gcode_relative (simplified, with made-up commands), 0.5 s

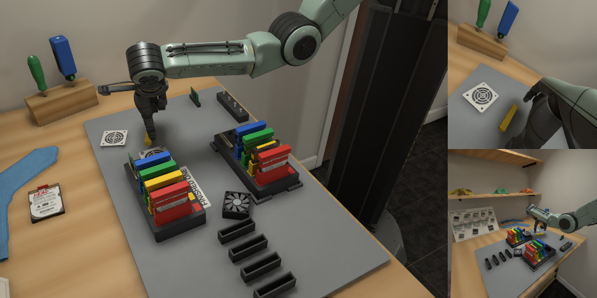R 566 -417 72, -2 2 -100, -64 -77 0, 66, tips 19 -2 149, 20 114 150, 8 53 90, -13 48 80. Base. Camera 1049 238 649, -58 -48 -65, -64 77 0

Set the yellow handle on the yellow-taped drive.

G91 G1 X2.8 Y-14.3 Z-16.0 A-0.6 B-0.4 C-5.2 S66.3
